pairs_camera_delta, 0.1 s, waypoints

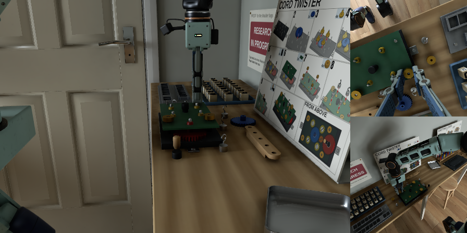R 58 -61 828, 2 95 30, 3 -30 95, 22. Base. Camera 261, -2 -95 -30

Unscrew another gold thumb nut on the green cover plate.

position x=-1 y=+1 z=-1 rotation rx=+0.0 ry=+0.7 rz=+0.1 grip=+11 | base forward=+0 left=+0 turn_left=+0.0
